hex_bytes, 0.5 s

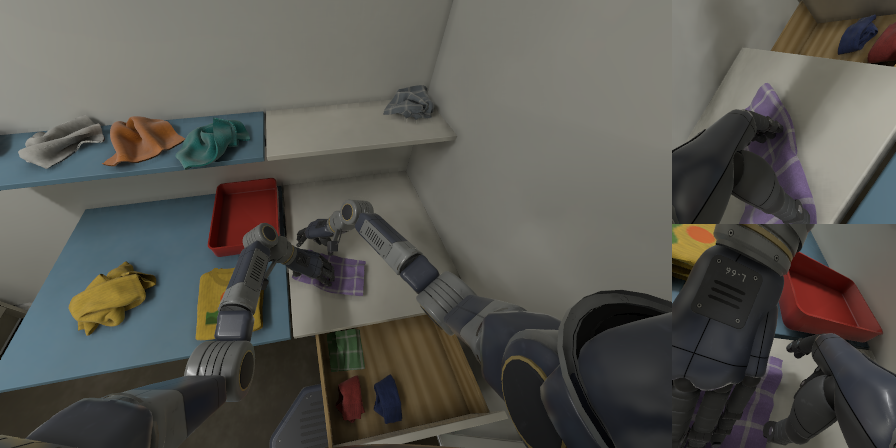R -63 715 447, -3 100 -6, -93 0 36, 95, tips 10 4 124, 22 113 121, 4 115 124, -12 50 118, -28 76 109. L -79 745 356, 4 99 13, -98 1 21, 96, tips 11 8 124, 21 -106 124, 4 -106 125, -12 -107 122, -28 -104 102. Base. Head -10 52. Camera 1519, 0 79 61, 100 0 0

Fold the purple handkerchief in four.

8128187E68008008000248008008008008008008008008008008008008008008007ED80477280080080000D800800800800800800800800800800800800800800800800800800800800
